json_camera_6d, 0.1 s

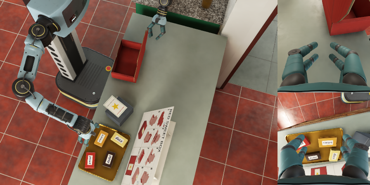R -261 220 1600, 1 33 94, 47 -83 29, 96, tips 19 -56 131, 19 56 131, -19 56 131, -19 -56 131. L 98 -349 1865, -27 86 43, -91 -37 16, 30, tips 18 23 131, 19 -23 131, -19 -23 131, -19 23 131. Base. Camera 1685, 0 -35 -94
{"right": {"position": [-0.261, 0.220, 1.600], "rotation": [-0.882, -0.441, 0.163, 0.471, -0.835, 0.286], "gripper": 0.096, "thumb": [0.019, -0.056, 0.131], "index": [0.019, 0.056, 0.131], "middle": [-0.019, 0.056, 0.131], "ring": [-0.019, -0.056, 0.131]}, "left": {"position": [0.098, -0.349, 1.865], "rotation": [-0.298, 0.350, -0.888, -0.914, -0.372, 0.160], "gripper": 0.030, "thumb": [0.018, 0.023, 0.131], "index": [0.019, -0.023, 0.131], "middle": [-0.019, -0.023, 0.131], "ring": [-0.019, 0.023, 0.131]}, "base": [0.000, 0.000, 0.000]}

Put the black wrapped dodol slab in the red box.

{"right": {"position": [-0.288, 0.276, 1.582], "rotation": [-0.865, -0.469, 0.175, 0.501, -0.813, 0.296], "gripper": 0.096, "thumb": [0.019, -0.056, 0.131], "index": [0.019, 0.056, 0.131], "middle": [-0.019, 0.057, 0.132], "ring": [-0.019, -0.056, 0.131]}, "left": {"position": [0.105, -0.346, 1.867], "rotation": [-0.240, 0.345, -0.907, -0.936, -0.330, 0.122], "gripper": 0.030, "thumb": [0.018, 0.023, 0.131], "index": [0.019, -0.023, 0.131], "middle": [-0.019, -0.023, 0.131], "ring": [-0.019, 0.023, 0.131]}, "base": [0.000, 0.000, 0.000]}
